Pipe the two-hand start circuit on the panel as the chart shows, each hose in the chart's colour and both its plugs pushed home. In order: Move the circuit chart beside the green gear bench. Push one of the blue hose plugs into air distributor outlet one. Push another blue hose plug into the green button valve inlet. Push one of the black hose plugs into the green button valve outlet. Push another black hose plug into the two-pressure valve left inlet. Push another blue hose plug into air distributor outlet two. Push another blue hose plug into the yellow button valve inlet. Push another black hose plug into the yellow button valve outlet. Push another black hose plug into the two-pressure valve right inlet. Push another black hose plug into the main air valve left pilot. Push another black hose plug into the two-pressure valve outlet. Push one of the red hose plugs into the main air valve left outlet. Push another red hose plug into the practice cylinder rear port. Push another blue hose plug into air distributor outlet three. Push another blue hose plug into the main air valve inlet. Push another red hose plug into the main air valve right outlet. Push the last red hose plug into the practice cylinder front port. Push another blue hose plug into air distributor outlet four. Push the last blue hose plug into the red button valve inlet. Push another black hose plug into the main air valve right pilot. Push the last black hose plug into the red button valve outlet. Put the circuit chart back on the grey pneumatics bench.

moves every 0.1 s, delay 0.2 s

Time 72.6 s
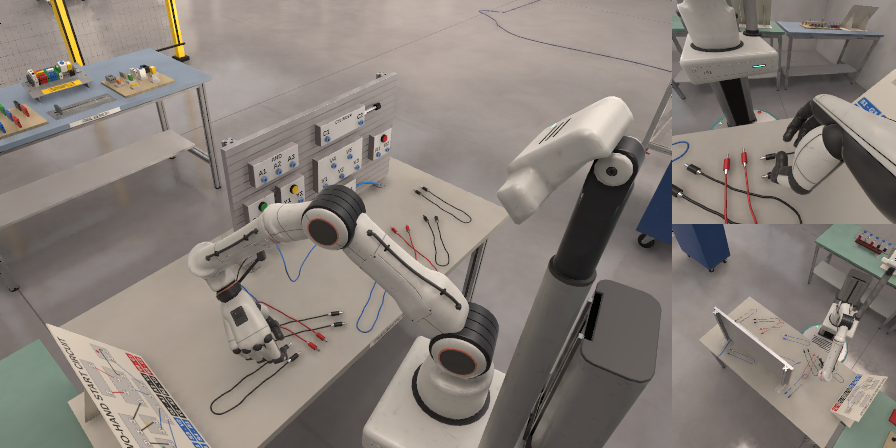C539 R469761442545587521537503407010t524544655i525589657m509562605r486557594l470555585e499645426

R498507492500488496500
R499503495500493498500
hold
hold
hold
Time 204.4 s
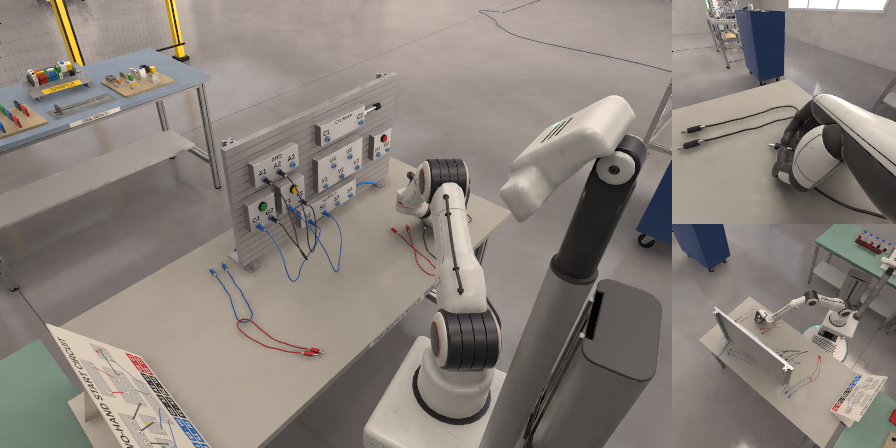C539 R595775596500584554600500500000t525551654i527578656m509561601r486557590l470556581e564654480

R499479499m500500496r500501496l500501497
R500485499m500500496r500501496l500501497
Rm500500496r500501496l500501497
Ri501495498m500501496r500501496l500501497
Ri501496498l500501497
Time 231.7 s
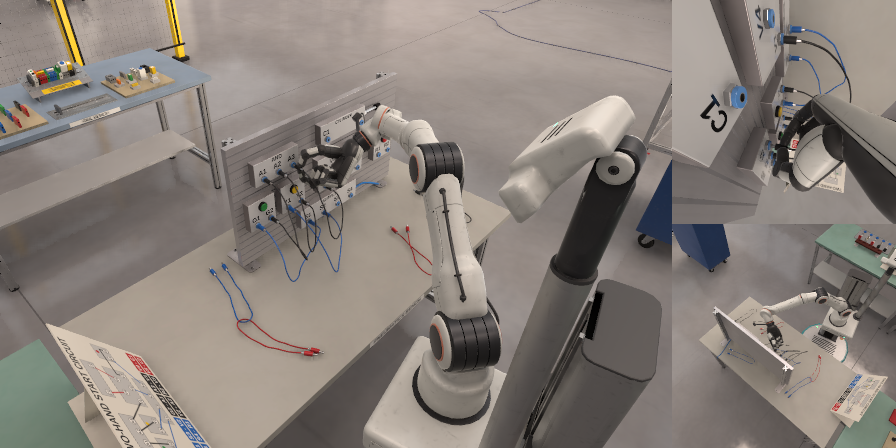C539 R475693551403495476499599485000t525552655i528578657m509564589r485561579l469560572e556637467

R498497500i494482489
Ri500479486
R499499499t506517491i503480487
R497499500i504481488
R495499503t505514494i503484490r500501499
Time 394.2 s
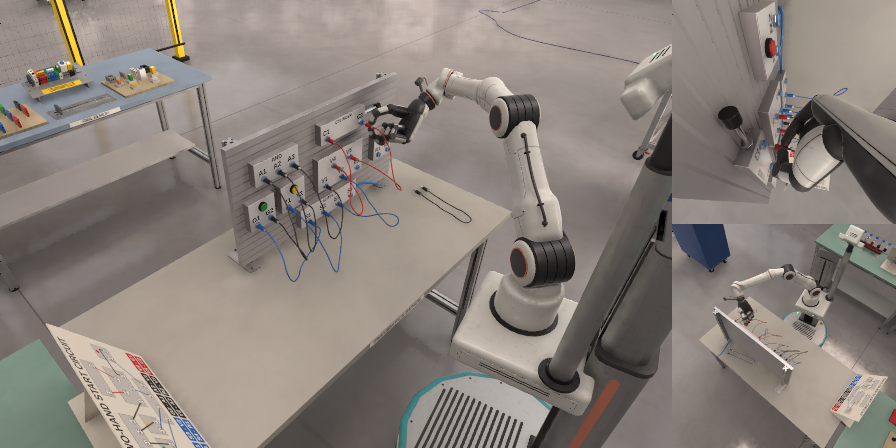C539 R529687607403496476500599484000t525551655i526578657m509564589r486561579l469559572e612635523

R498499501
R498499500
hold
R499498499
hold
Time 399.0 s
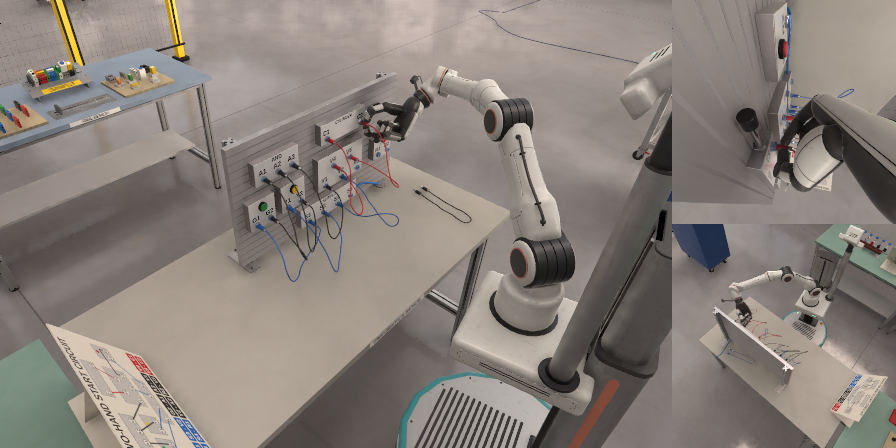C539 R526687610403496476500599484000t524551655i527578658m509564589r486561579l469559572e611639526

Rt499495500i499506500m500500501l500500501
Rt500491500i498512499m500499507r499498506l500499502
Rt501494500i498509499m500497510r499498505l501497507
Rt501499500i499504499m500498511r499497510l501498505
Rm499500508r500500506l501497505
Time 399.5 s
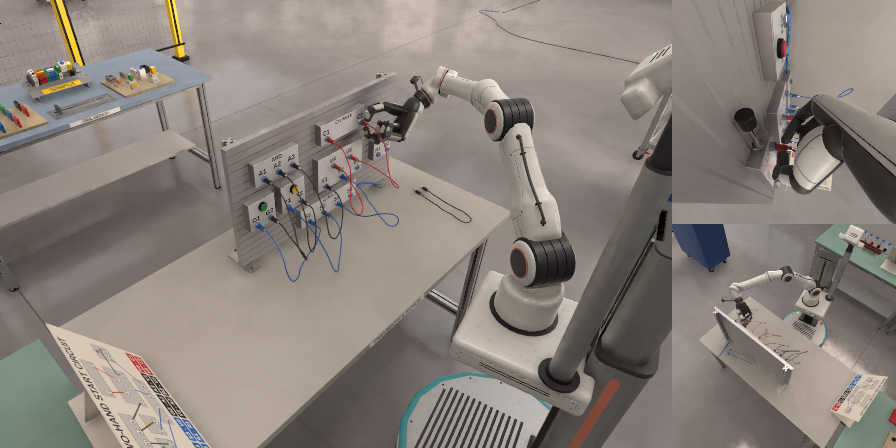C539 R526687610403496476500599484010t523544655i526588657m509563593r486560583l469558574e611639526

Rm499501506r500501505l501498504
Rr500500503l501498504
Rm500500502r500498504l501500503
Rr500499502
Rm500500501r500499502l500501502
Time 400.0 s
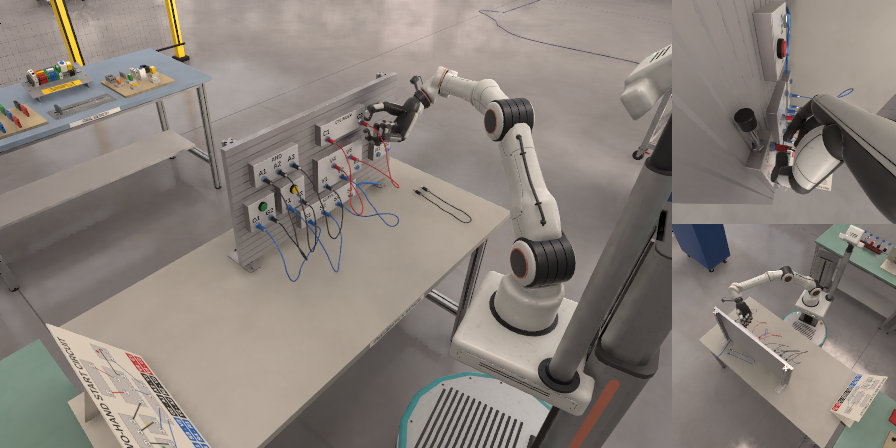C539 R526687610403496476500599484010t524544655i525590656m509562604r486558592l470554582e611639526

R502499499
R508499502
R515500505
R523501502
R529502497
R535509498500501502500
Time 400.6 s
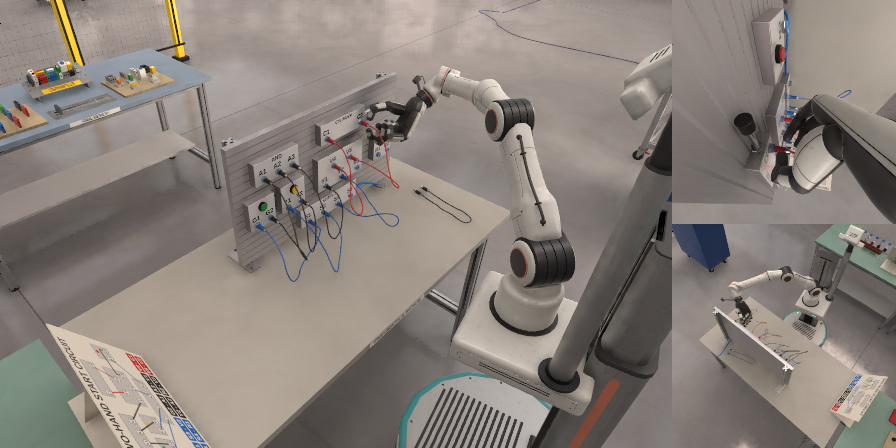C539 R530687612403496476500599484010t524544655i525590656m509562605r486557594l470555584e613639527

R538521503500502503500
R522537502498501506500
R500548495495499508500
R485553491495498508500
R483549490495499508500
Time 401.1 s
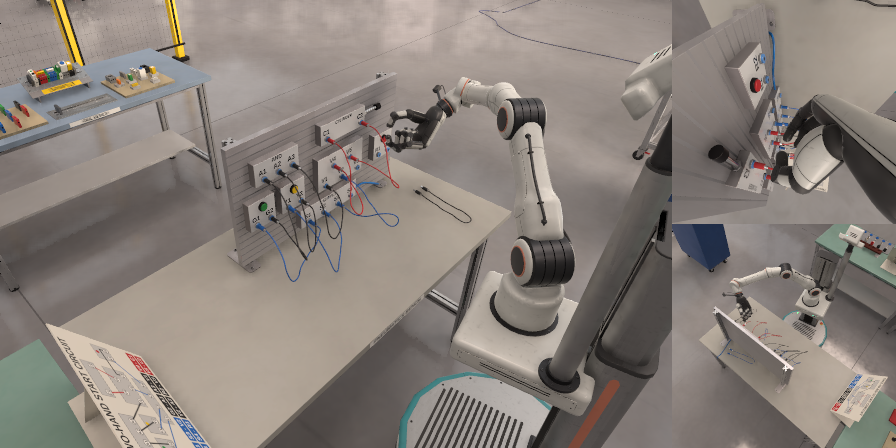C539 R545699612403489478493598482010t524544655i525590656m509562605r486557594l470555584e618642530

R480533486496499506500
R476516479496499504500
R476503476496498502500
R481499480497499500500
R488498487498499499500
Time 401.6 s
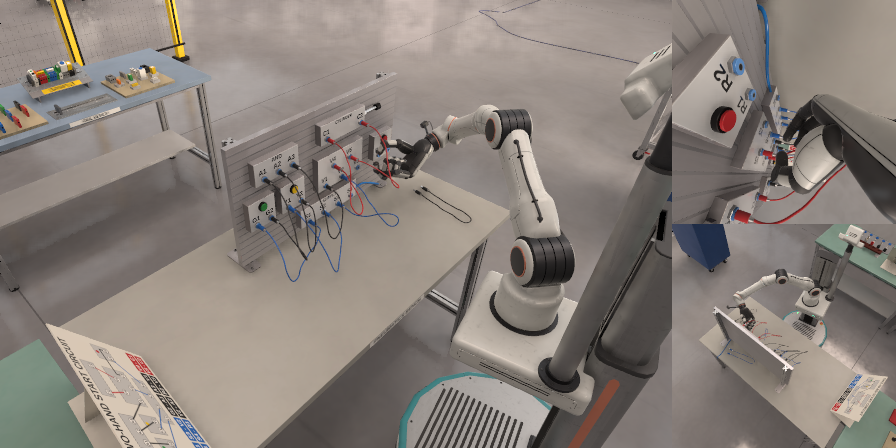C539 R533717604406475476482594472010t524544655i525590656m509562605r486557594l470555584e614649534

R496498494
hold
hold
hold
hold
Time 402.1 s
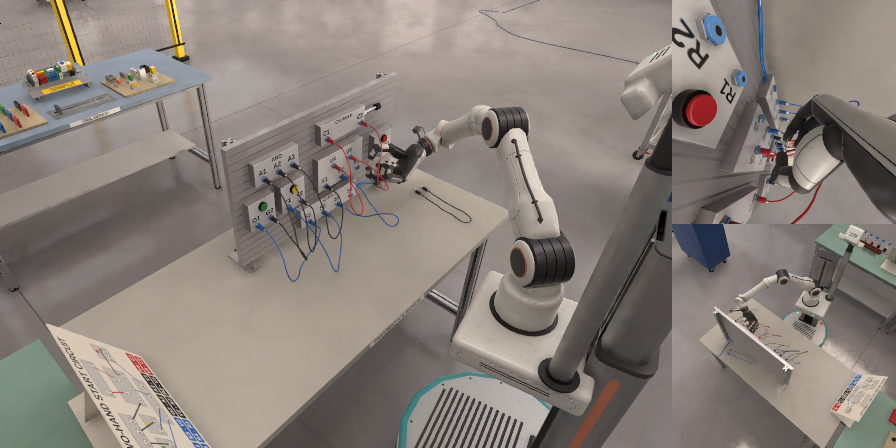C539 R529716600406475476483594470010t524544655i525590656m509562605r486557594l470555584e612648533

hold
hold
hold
R487497501
R475494504
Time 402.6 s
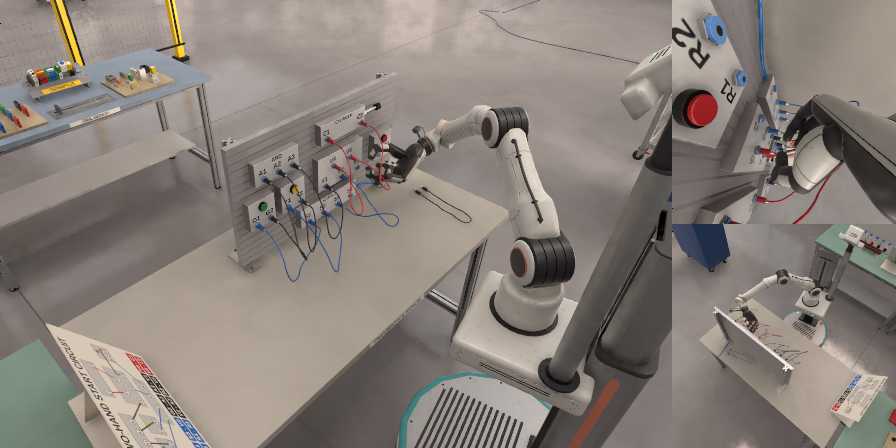C539 R529717600406475476483594470010t524544655i525590656m509562605r486557594l470555584e612648533

R474494501
R481493498
R488494494
R492495493
R496497495
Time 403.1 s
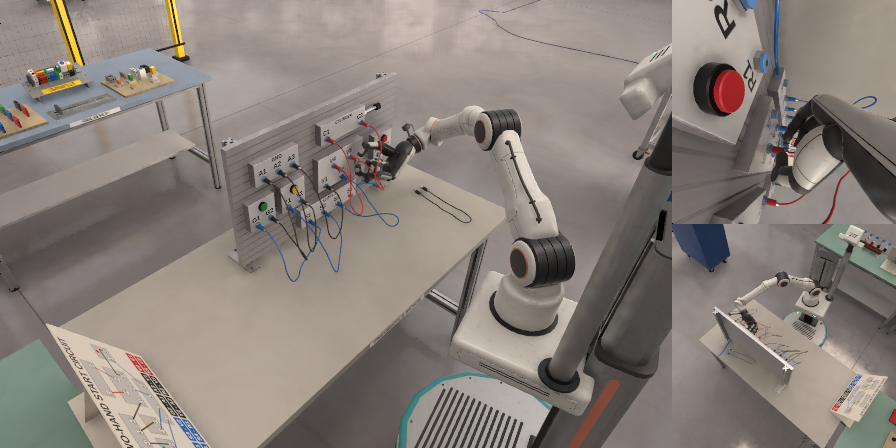C539 R519714601406475475483594470010t524544655i525590656m509562605r486557594l470555584e607649532

R499497497
hold
hold
Rr500500499
Rt500505500i500495500
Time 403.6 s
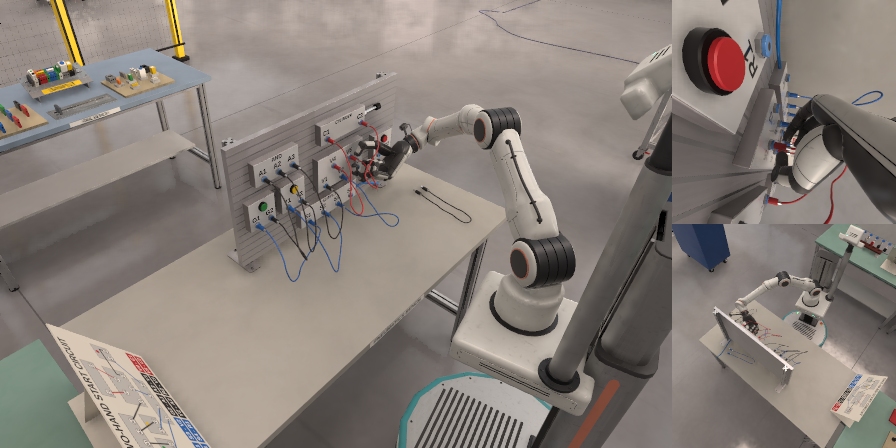C539 R517713600406475476483594470010t524544655i525590656m509562605r486557594l470555584e607648532

hold
Ri500495500
Rt500503500i500495500
Ri500495500
Rt500498500i501495500
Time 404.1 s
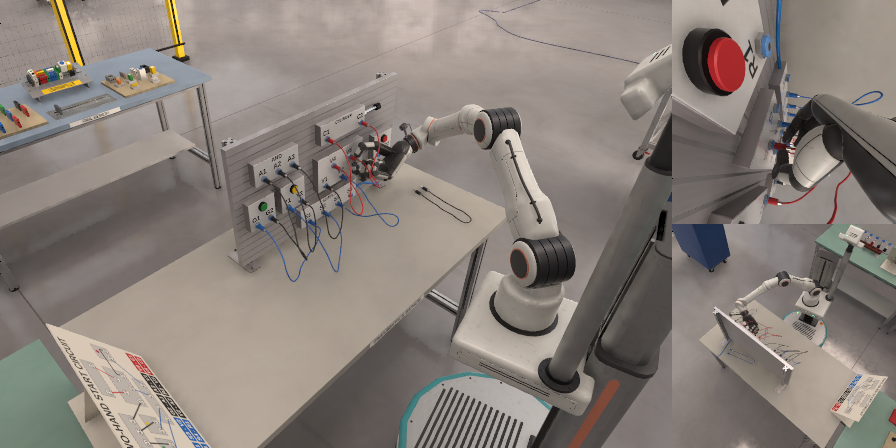C539 R517714600406475476483594470003t524549655i525586657m509562605r486557593l470555584e607648532

Ri501494500
Rt500500499i500499499
Rt501508497i501493496m500500498r500500499l501500499
Rt502515494i502488493m500500495r500500496l501501496
Rt502512495i502489494
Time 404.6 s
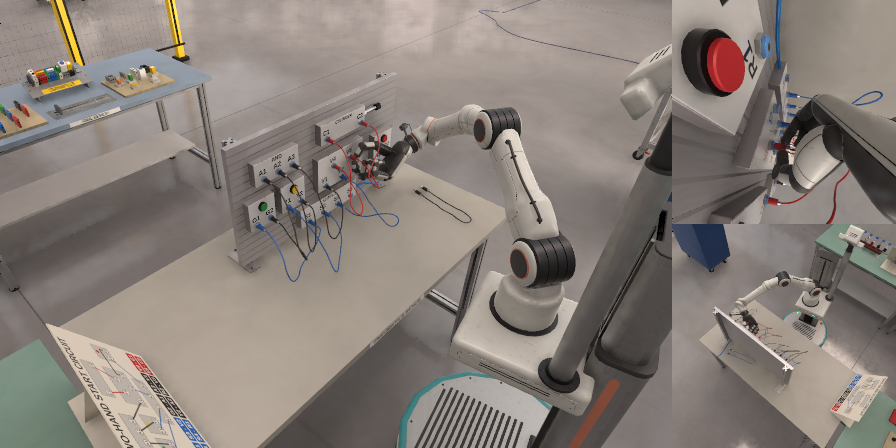C539 R517714600406475476483594470001t524548655i526580658m509562605r486557593l470555584e607648532

R501499499i502490495m500500495r500500496l501501496
Rt501511495m500500496r500500496l501501497
Rt501512495i502489494m500500496r500500496l501501497
Rm500500496r500501496l500501497
Rt502513495i502488494m500500496r500501496l500501497
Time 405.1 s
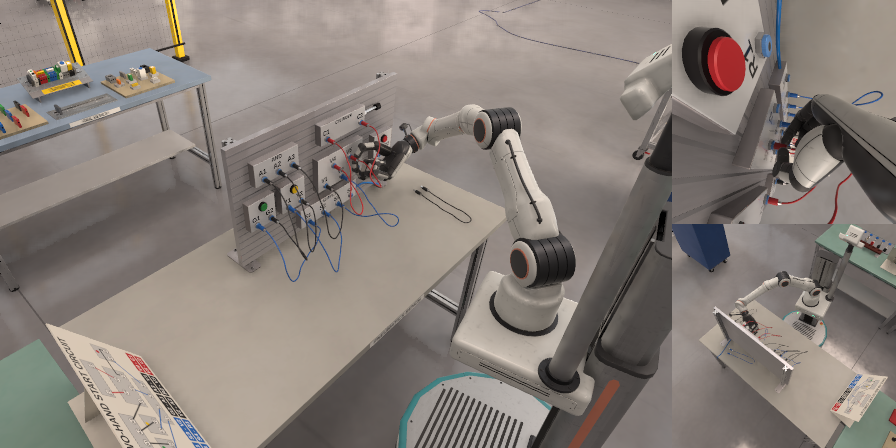C539 R517714600406475476483594470000t524552654i526579656m509562598r486557587l470557579e607648532

Rt502513494m500500496r500501496l500501497
Rt502514494i503487493m500500496r499501496l500501497
Rm500501497l500501497
Rt502515493i503486492m500501497r499502498
Rm500502498
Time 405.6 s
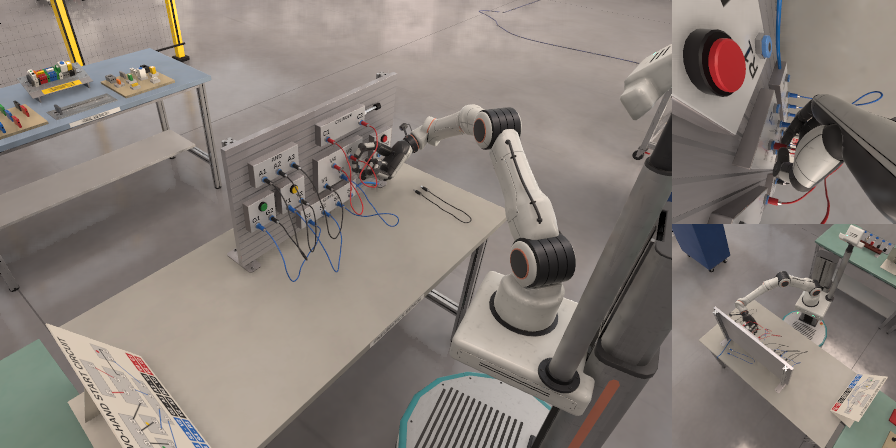C539 R517714600406475476483594470000t524552654i527579657m509562591r486558581l469559574e607648532

Rt502515493i501485492r500502499
Rt502516492i501484491r500502499
R500499499t502517491i502483490
R499499500t503518491i504482490
R498499501t503519490
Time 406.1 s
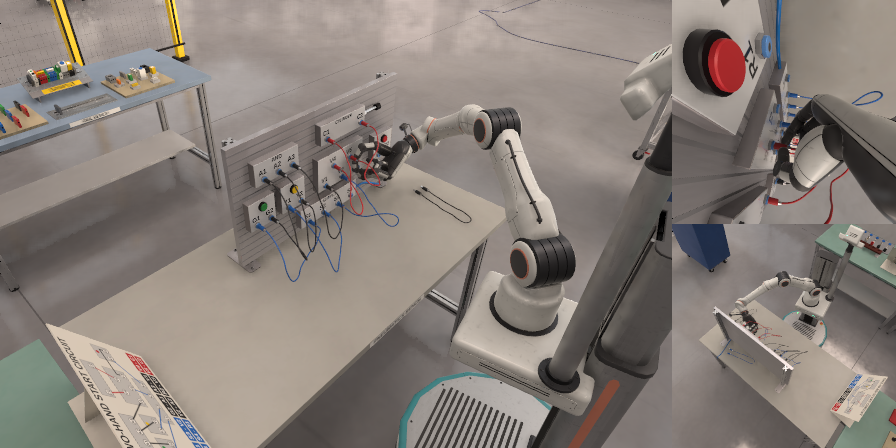C539 R517714600406475476483594470000t524552654i526579656m509564589r486561580l469559572e607648532

R496497503
R496498501i503482490
R496498501
hold
hold
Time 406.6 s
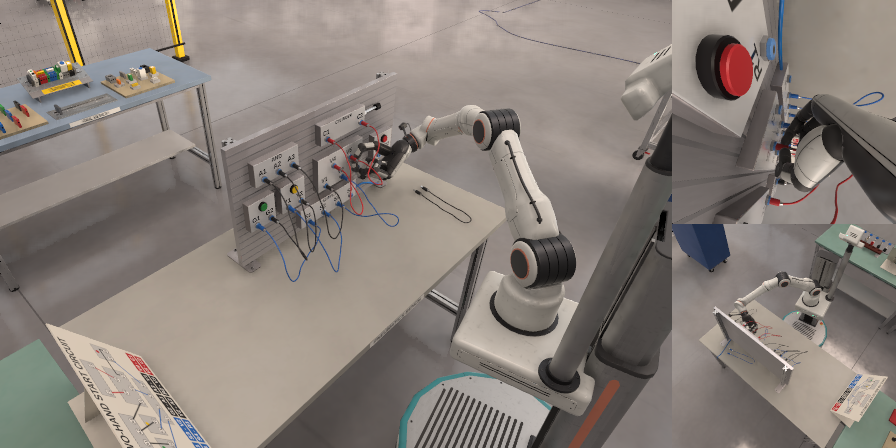C539 R517714601406475476483594470000t521553654i527579657m509564589r486561580l469559572e606649532

hold
R499498498
R501498496
R501498496
R501498497
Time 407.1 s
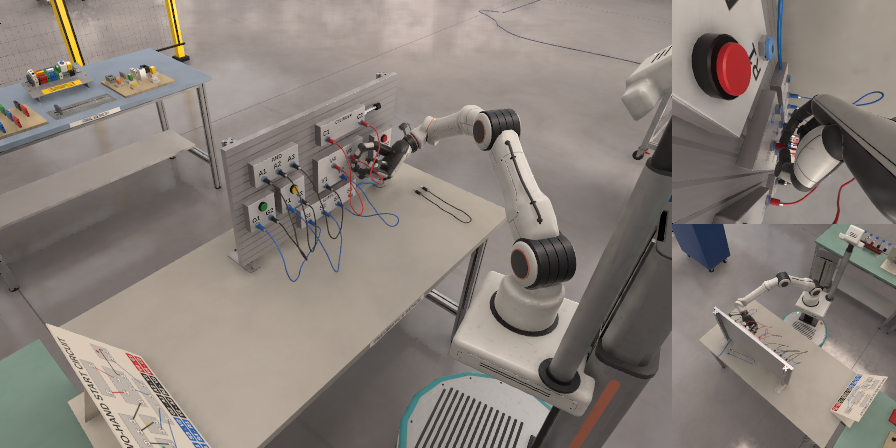C539 R517714600406475476483594469000t522553654i529578657m509564589r486561580l469559572e607648532

hold
hold
Rt504517492i500483490m500500501r500500501l500500501
Rt503507496i499492494m500498507r500497504l501498505
Rt502496500i498504498m500501510r500499507l501497510
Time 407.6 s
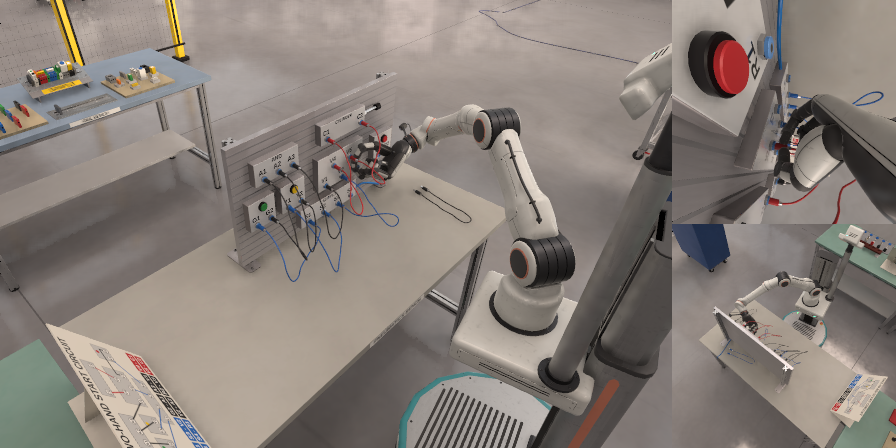C539 R517714600406475476483594470000t523553654i529578657m509564589r486561580l469559572e607648532

Rt502492500i498510500m500499513r500498508l501498507
R501499498t501491502i498512501m500499510r500499505
Rt500493501i497509501r500500503l500500503
Rt500498500i498502500r500500503
Rr500500503
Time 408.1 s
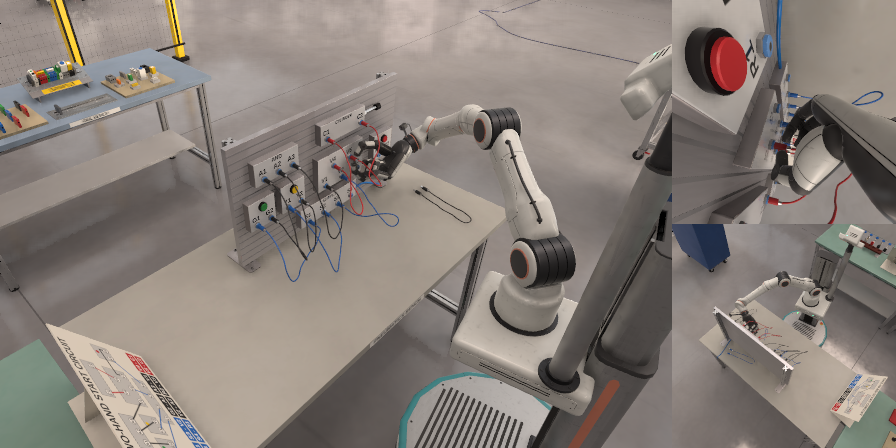C539 R517714600406475476483594470011t524544655i526590657m509562605r486558589l469556581e607648532

Rr500500503l501500502
Rt500501500r500499502l501499501
Rr500499502l501499501
Rr500499502
hold
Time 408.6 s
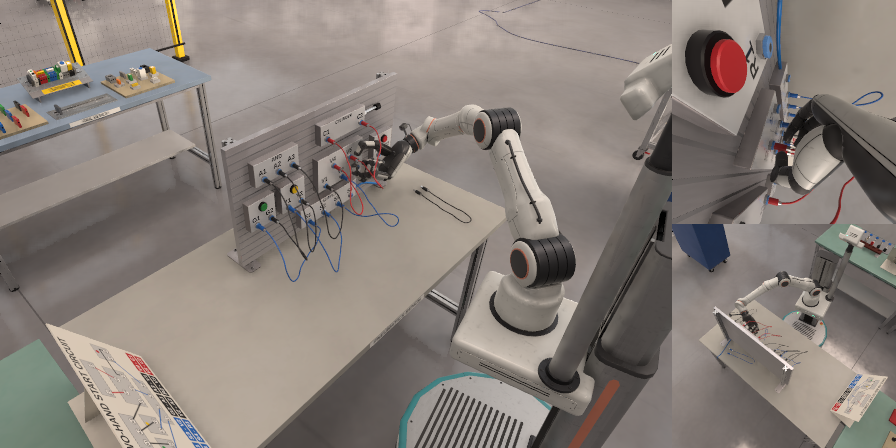C539 R517714600406475476483594470010t525544655i525590657m509562605r486557594l470555585e607648532

R501499499
R505500501
R512503504
R520505503
R526505497
R529505497
R527506505
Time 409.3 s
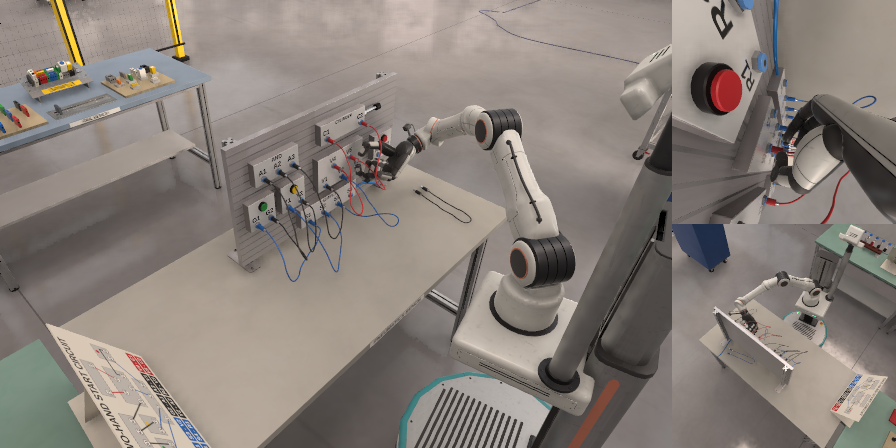C539 R524716601406475476483594470010t525544655i525590657m509562605r486557594l470555585e610648533

R526509513
R524510516
R524510517
R524510517
R525510517
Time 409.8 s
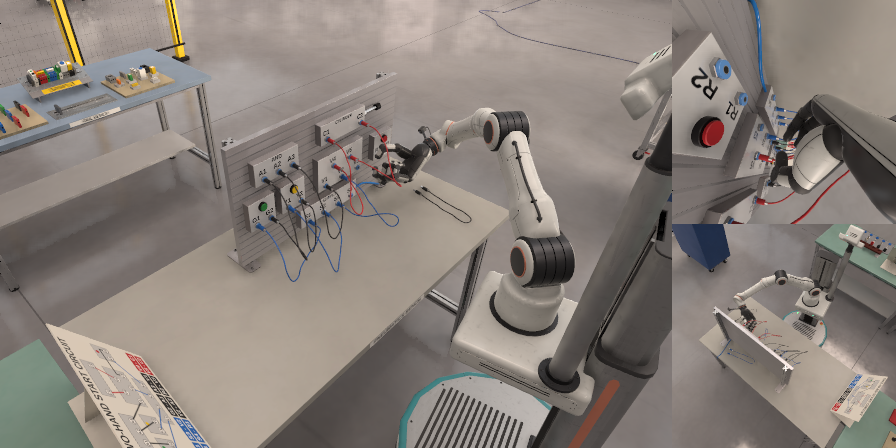C539 R538721607406475476483594470010t525544655i525590657m509562605r486557594l470555585e616655538

R525510518
R524510518
R524510518
R524510512504499502500
R525510503510497502500
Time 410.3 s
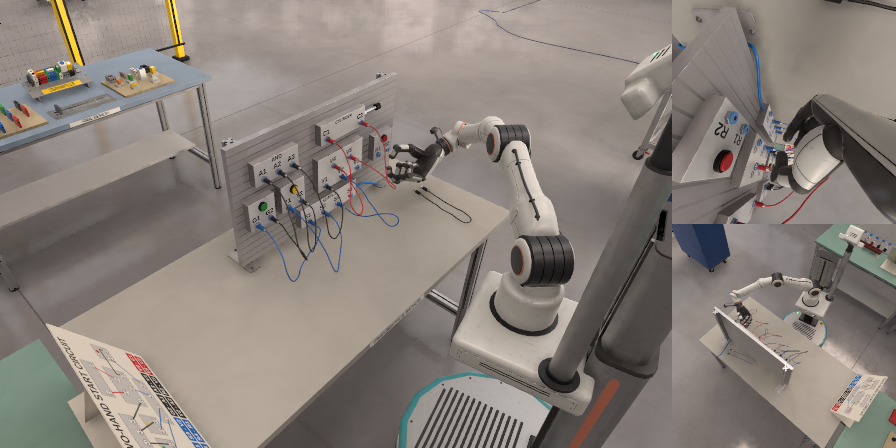C539 R551727617406475475483594470010t525544655i525590657m509562605r486557594l470555585e622669544

R524510492517494503500
R524509482523491504500
R524508475527489504500
R524506472528488504500
R525506472528487503500
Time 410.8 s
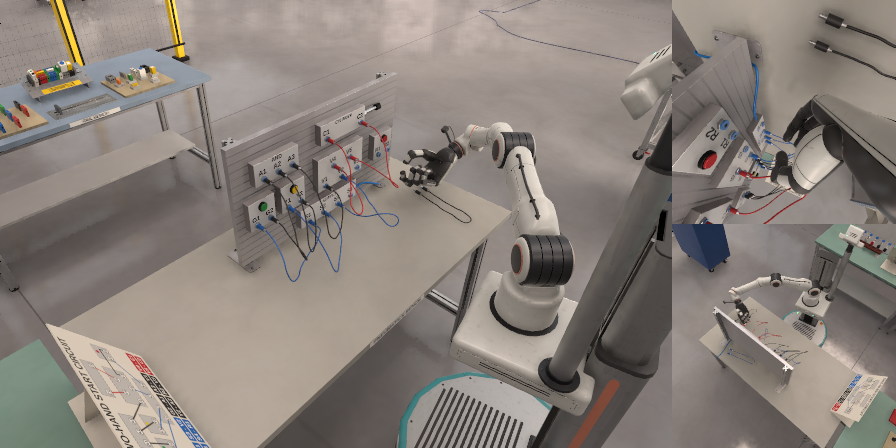C539 R565733614411480458480598495010t525544655i525590657m509562605r486557594l470555585e628667543

R525506473528486503500
R525506472527486503500
R524508472527486503500
R525509472528486504500
R525508472527486504500
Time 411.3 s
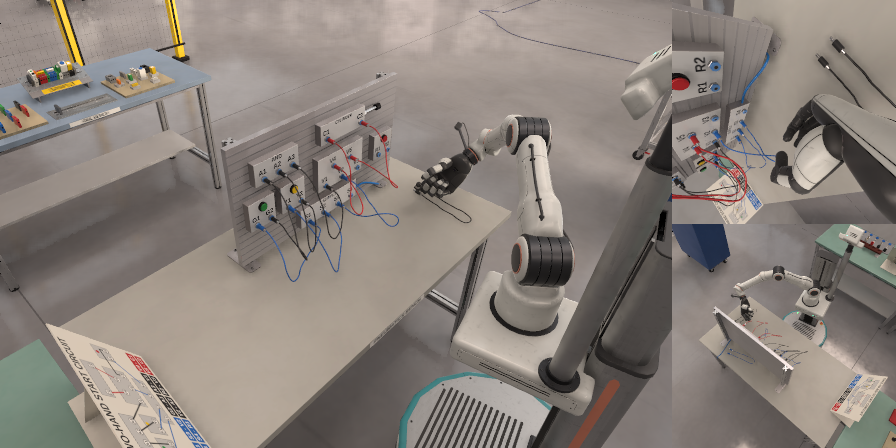C539 R578738600424500435470589535010t525544655i525590657m509562605r486557594l470555585e632656538

R524507472527486503500
R524506471527485502500
R524504471526485502500
R524503471527485502500
R523505471527485502500
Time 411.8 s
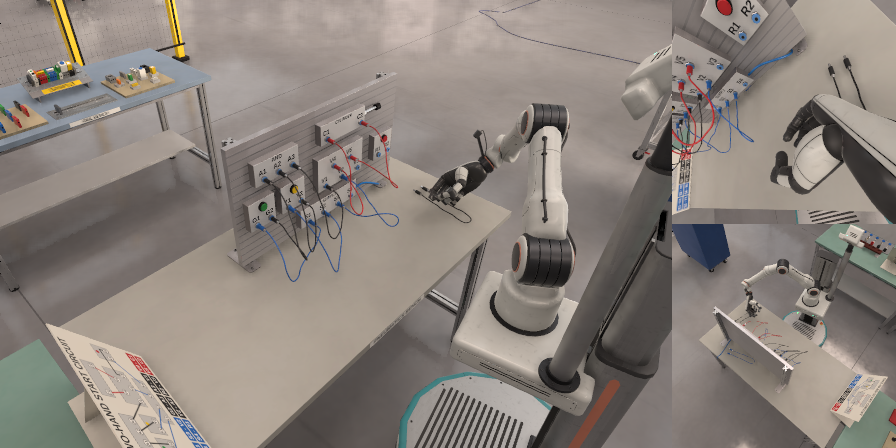C539 R594745582444536425449556565010t525544655i525590657m509562605r486557594l470555585e637640527

R524508470527484502500
R524513470525485502500
R524518470523486501500
R521521472520487501500
R517522476517489501500
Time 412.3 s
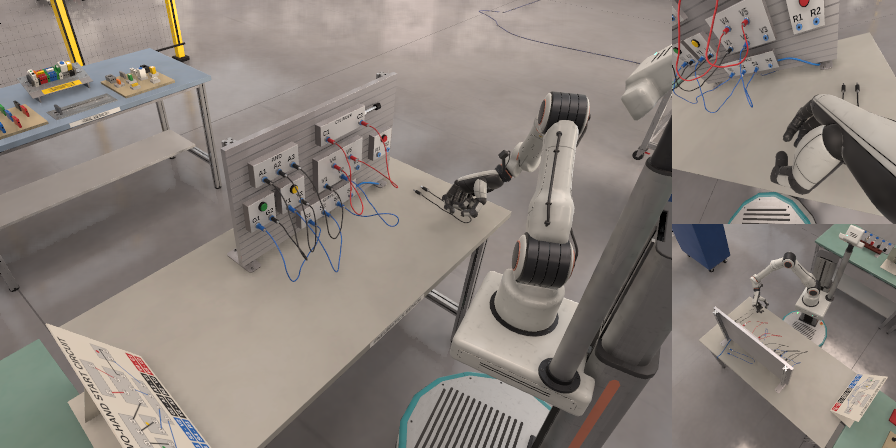C539 R608752568461569439429519567010t525544655i525590657m509562605r486557594l470555585e641630516

R514521480513491501500
R511518483510493500500
R507512488507495500500
R503504494
hold
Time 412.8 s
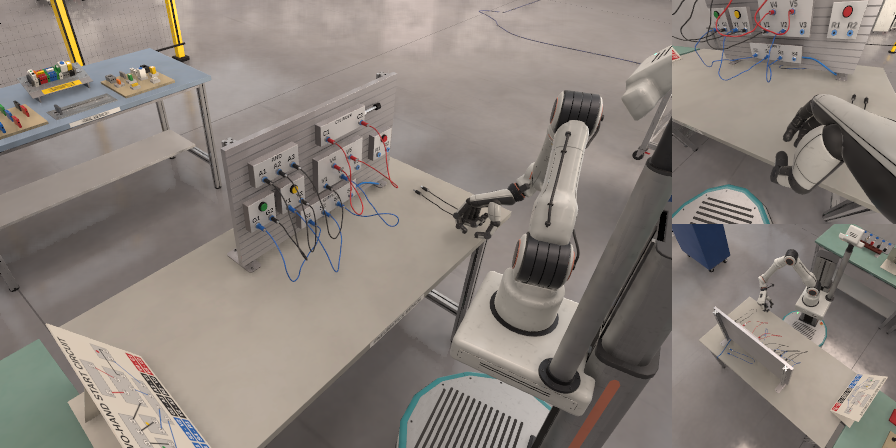C539 R617763557469583454418501557010t525544655i525590657m509562605r486557594l470555585e646629514

hold
hold
hold
R499500500
R498500500
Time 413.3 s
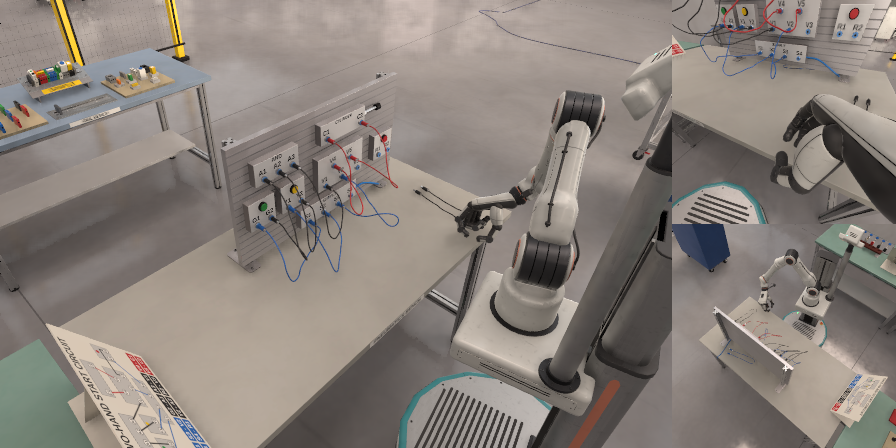C539 R617764557469584455417500556010t525544655i525590657m509562605r486557594l470555585e646629514

R498500500
hold
hold
hold
B499498502
B496495504
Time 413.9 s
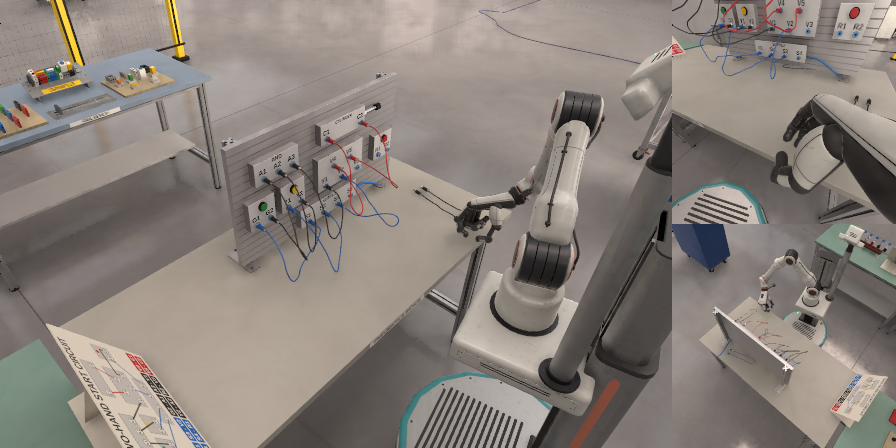C539 R617764557469584454417500556010t525544655i525590657m509562605r486557594l470555585e645629515

B492492507
B488488510
B485485513
B483481516
B480478519
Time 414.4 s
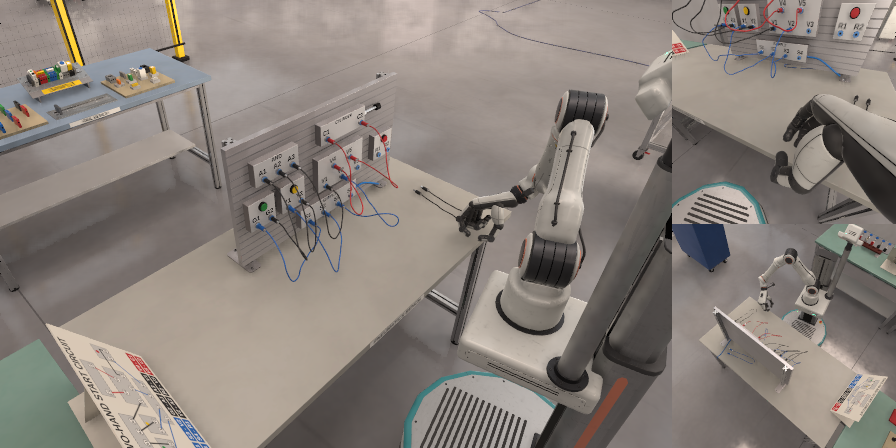C539 R620764558471584454416500554010t525544655i525590657m509562605r486557594l470555585e649629516

B477475522
B474472525
B471468527
B468466529
B465463532
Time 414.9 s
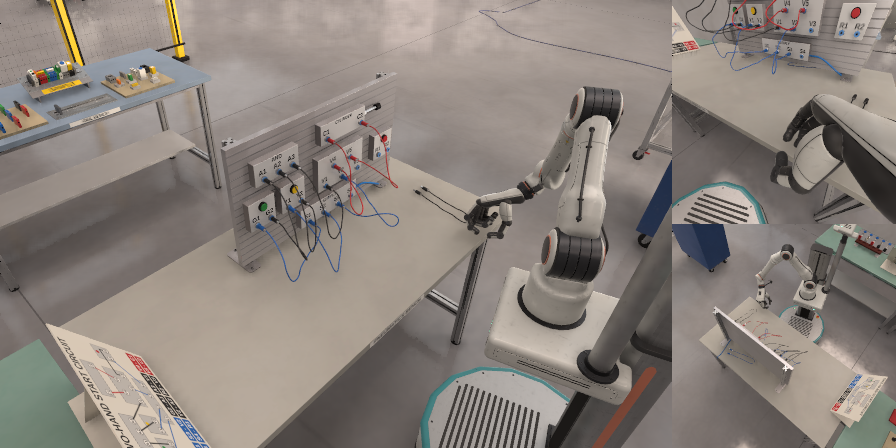C539 R629764562475584451411500546010t525544655i525590657m509562605r486557594l470555585e663629523

B464460535
B463458536
B459454539
B457453540
B456451541
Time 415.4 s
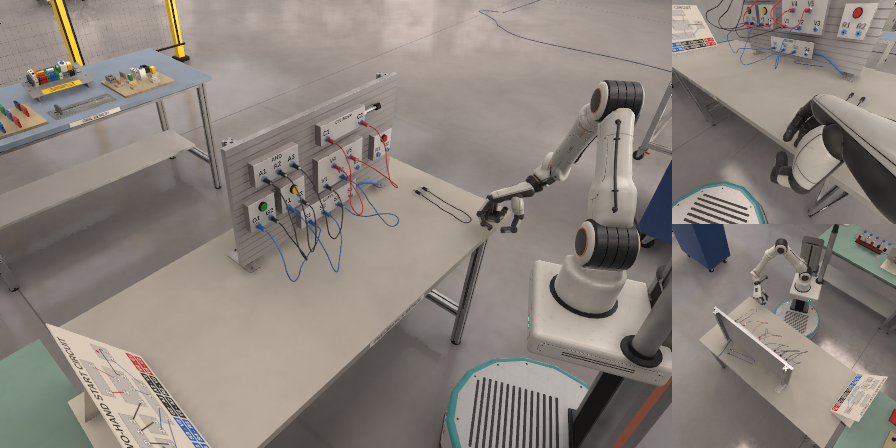C539 R643764569482584448406500534010t525544655i525590657m509562605r486557594l470555585e682629535

B455449543
R500500500 B454448544
B453446546
B452445547
B451445547
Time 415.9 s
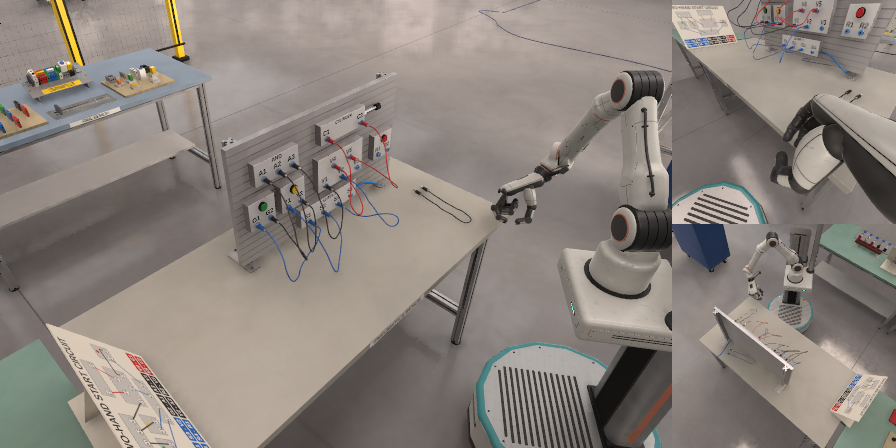C539 R657764580489584446402500520010t525544655i525590657m509562605r486557594l470555585e698629550

B450445547
B449443548
B450444548
B450443549
B451444547
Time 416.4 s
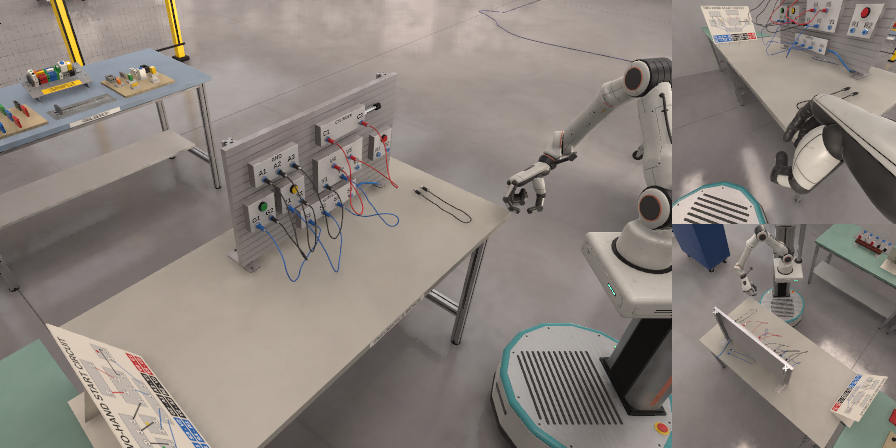C539 R672764595499584445400500502010t525544655i525590657m509562605r486557594l470555585e717629573

B451445547
B451445547
B452446545
B454448544
B455449543
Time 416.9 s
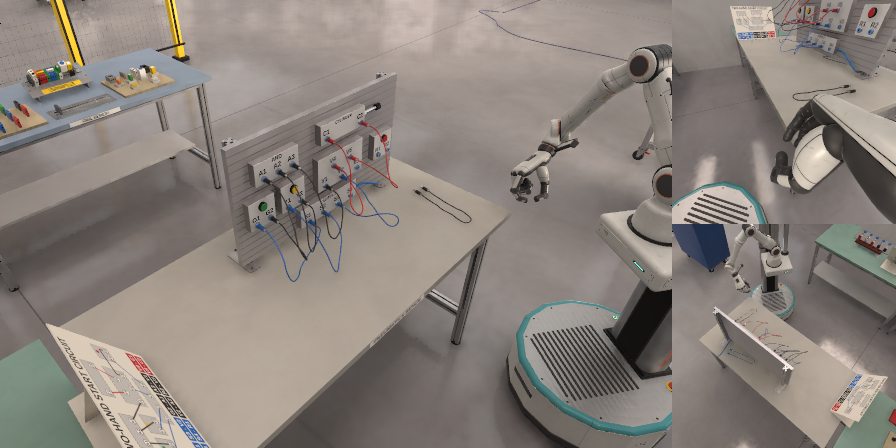C539 R685764615510584446402500482010t525544655i525590657m509562605r486557594l470555585e735629604

B456450542
B457453540
B459454540
B461457538
B463460534
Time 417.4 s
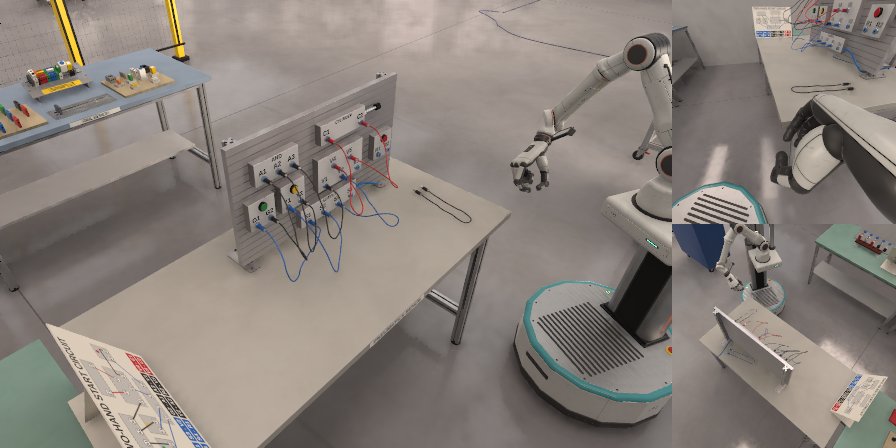C539 R691764630517584448405500468010t525544655i525590657m509562605r486557594l470555585e742629624

B465462533
B469465530
B471468527
B473471525
B476474522
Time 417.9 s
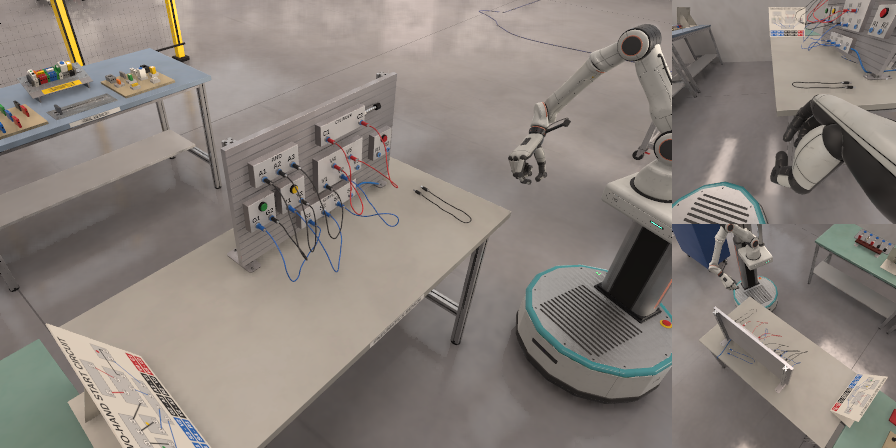C539 R696764645524584451410500456010t525544655i525590657m509562605r486557594l470555585e747629649

B478477520
B482481517
B485484514
B488487511
B491491508
